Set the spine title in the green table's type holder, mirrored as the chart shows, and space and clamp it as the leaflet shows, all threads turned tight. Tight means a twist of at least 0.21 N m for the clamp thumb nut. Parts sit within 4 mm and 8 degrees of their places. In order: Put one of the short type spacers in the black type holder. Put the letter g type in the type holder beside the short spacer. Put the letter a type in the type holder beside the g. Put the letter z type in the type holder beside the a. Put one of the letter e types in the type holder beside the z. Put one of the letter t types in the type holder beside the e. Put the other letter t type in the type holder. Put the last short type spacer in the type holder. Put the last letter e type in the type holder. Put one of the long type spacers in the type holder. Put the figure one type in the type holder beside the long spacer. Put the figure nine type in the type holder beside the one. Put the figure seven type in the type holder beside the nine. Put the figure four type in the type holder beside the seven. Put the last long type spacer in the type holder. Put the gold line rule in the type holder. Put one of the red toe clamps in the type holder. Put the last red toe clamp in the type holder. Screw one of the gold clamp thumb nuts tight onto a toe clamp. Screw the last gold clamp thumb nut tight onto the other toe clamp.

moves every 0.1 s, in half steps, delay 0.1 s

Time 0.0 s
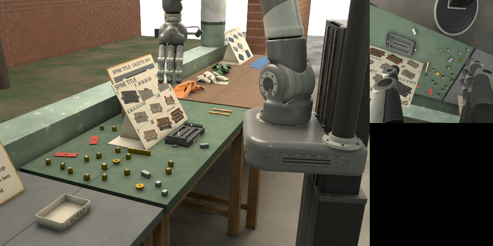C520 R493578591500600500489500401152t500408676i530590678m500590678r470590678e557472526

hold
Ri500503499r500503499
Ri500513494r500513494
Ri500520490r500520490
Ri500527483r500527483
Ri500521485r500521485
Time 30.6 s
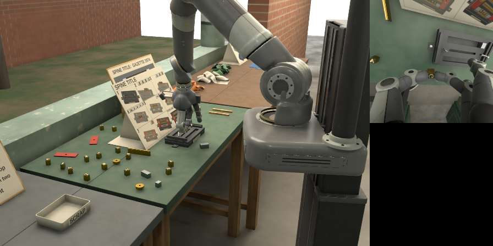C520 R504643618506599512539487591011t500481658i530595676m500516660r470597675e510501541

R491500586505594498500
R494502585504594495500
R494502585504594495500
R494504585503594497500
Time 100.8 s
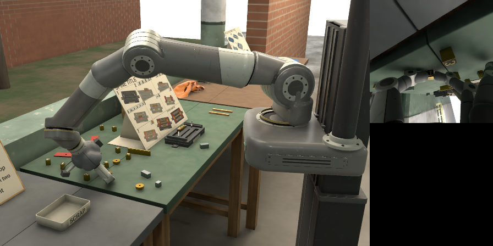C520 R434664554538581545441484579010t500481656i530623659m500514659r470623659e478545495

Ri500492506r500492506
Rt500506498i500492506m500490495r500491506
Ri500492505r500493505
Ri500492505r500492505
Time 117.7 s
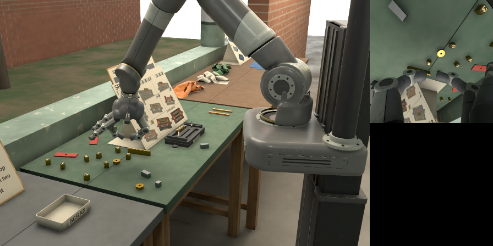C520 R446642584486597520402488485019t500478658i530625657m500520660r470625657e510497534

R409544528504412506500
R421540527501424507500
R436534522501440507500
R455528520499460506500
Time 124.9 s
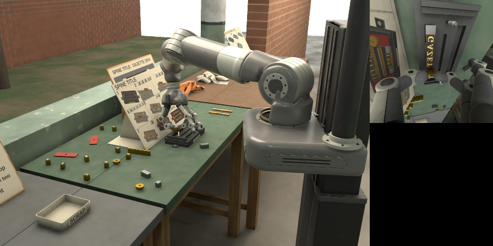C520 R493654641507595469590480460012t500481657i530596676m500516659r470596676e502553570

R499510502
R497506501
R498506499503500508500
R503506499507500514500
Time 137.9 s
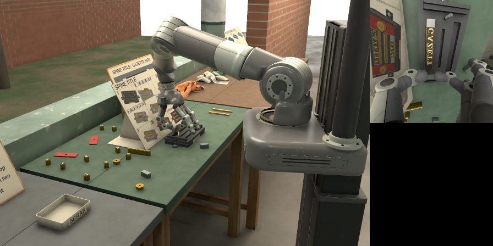C520 R492652637515598488590482460011t500481657i530596676m500515660r470598675e494542557

R500520496
R498518499
R497512503
R495506502
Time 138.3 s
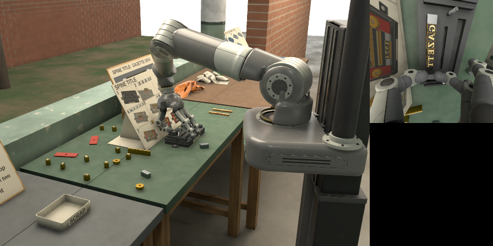C520 R492656637515598488590481460011t500481657i530596676m500515660r470598675e493544557

R500506500503500508500
R503508497507500514500
R502504494506500511500
R499502493502500505500
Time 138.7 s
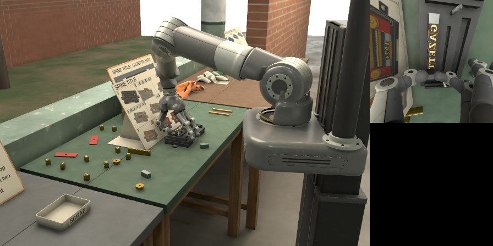C520 R491658637509599491591488460011t500481657i530596676m500515660r470598675e494543557

R499502493501500503500
hold
hold
hold
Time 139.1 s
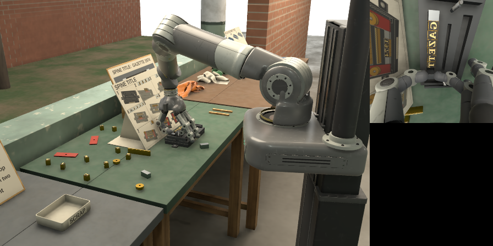C520 R491658636507599492591490460011t500481657i530596676m500515660r470598675e494541555

Rt500503499m500495498
Rt500499500m500499500
Rt500498500m500501500
Rt500498500m500502500
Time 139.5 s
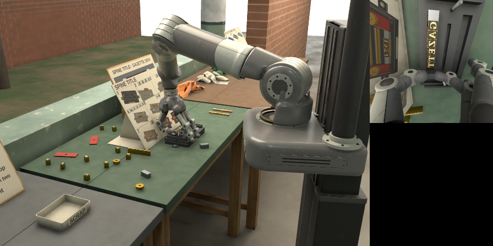C520 R491658636507599492591490459013t500480658i530596676m500516660r470598675e494541555

hold
Rt500499500
R500498500
Rt500499500
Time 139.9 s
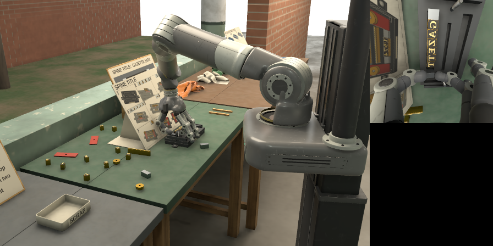C520 R491658636507599492591490459016t500478658i530596676m500518660r470598675e493541555

R500490500
R500480500t500501500i500510495m500501500r500509495
R500466500t500501500i500519489r500516491
R500452500i500520488m500501500r500520487
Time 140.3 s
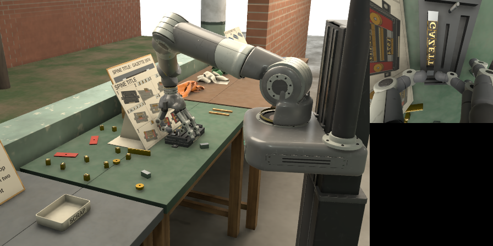C520 R491655636507599492591490459017t500478657i530601673m500518660r470603673e494539555

R500446500i500517488r500515488
R500450500i500511492r500510492
R500466500i500507494r500505496
R500486500r500505496
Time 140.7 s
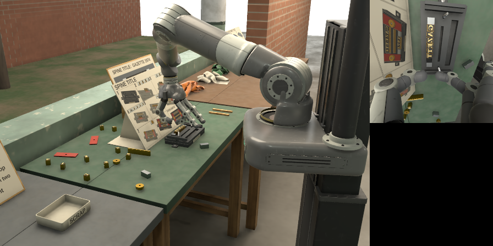C520 R491644636507599492591491459017t500479657i530623659m500519660r470619662e495533553

Ri500501499r500504496
Ri500505496r500503497
Ri500505496r500504497
Ri500502498 B500500498
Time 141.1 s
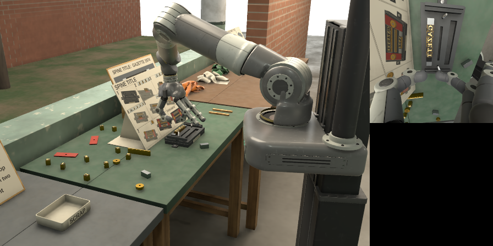C520 R491643636507599492591490459017t500479657i530624658m500519660r470621660e495532552

Rr500503497 B500500493
Ri500501499r500501499 B500500486
Ri500503497 B500500478
R502500501 B500500471
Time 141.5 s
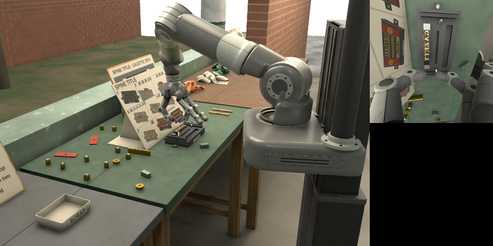C520 R495643638507599492590490457017t500479657i530622659m500519660r470625657e496532554

R504500502 B500500464
B500500457
B500500451
B500500445
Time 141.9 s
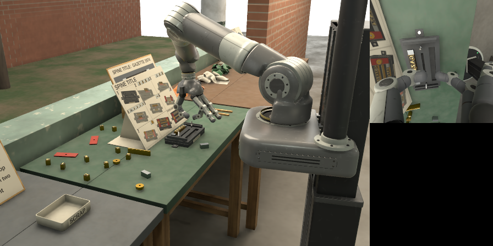C520 R512643649506599491584490446017t500479657i530622659m500519660r470625657e502532564

B500500440
R502498501 B500500435
B500500431
B500500427
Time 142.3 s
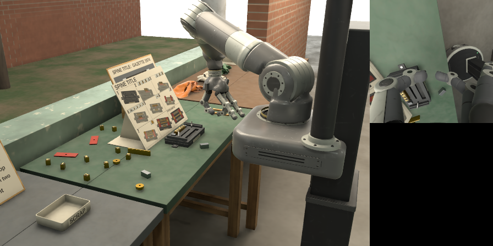C520 R542643660504599490572490431017t500479657i530622659m500519660r470625657e515532579

B500500424
B500500422
B500500420
B500500418
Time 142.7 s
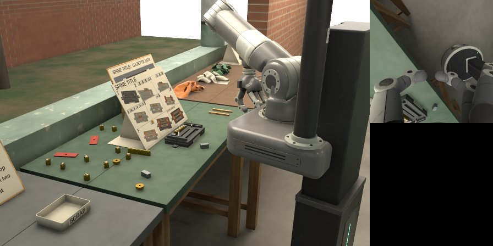C520 R580643667501599489554490416017t500479657i530622659m500519660r470625657e535532593

R502500501 B500500418
B500500419
B500500420
B500500421
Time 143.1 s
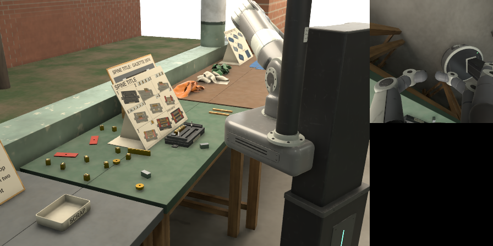C520 R622643663499599489531490406017t500479657i530622659m500519660r470625657e560532604

B500500423
R498500499 B500500426
B500500430
B500500435
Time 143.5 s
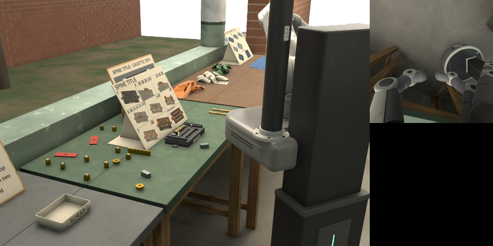C520 R658643651496599490508490401017t500479657i530622659m500519660r470625657e584532607

B500500439
B500500445
B500500451
B500500456
